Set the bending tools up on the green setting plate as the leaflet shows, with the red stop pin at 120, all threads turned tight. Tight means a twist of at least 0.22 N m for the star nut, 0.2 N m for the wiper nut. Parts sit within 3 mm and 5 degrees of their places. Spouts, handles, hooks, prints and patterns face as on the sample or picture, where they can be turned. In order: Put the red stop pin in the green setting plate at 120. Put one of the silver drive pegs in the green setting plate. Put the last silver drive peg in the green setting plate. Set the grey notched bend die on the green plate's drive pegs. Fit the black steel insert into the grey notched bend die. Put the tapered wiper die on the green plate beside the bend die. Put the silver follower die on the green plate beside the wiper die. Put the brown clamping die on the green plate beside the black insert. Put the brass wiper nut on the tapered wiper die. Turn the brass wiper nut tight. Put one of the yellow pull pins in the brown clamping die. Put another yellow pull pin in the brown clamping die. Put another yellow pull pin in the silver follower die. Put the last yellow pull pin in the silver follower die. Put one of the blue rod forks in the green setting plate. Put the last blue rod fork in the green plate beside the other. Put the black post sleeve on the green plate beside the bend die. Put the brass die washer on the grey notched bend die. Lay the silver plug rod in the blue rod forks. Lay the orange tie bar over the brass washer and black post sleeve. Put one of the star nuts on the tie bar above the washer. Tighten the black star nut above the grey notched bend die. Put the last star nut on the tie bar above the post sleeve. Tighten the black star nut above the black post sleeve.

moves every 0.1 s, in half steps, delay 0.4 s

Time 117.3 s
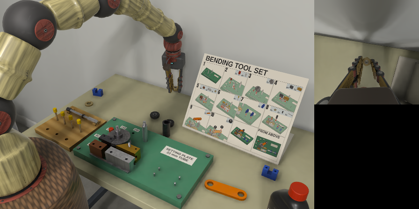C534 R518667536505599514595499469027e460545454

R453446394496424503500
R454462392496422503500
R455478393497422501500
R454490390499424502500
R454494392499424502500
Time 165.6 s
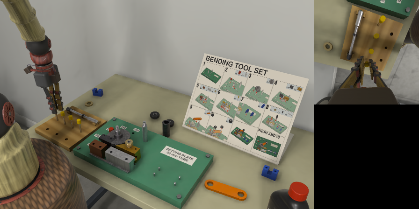C534 R394665497501600500474500403014e398511436

R499434497
R503420495
R511418487
R527430469
R545446451
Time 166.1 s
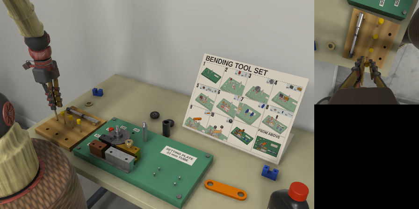C534 R394659497501600500474500403014e398509434

R561470432
R571486421
R573496416
R573496416
R576496415
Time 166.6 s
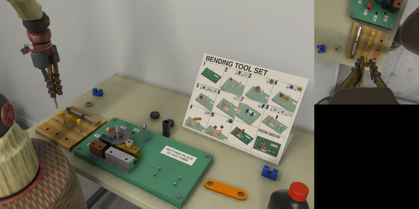C534 R403642487500600501474501403014e403497415

R576496415
R576496415
R575498417
R574498419
R571500421
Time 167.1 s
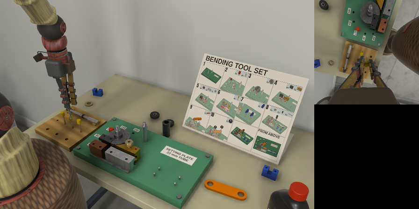C534 R421641468500600501474501404014e407493402

R557510435
R542522452
R524528474
R510524489
R502512496
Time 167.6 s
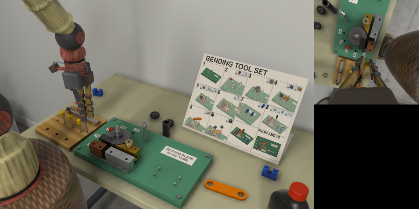C534 R439642447499600501474501404014e409491390

hold
hold
R500498496
hold
hold
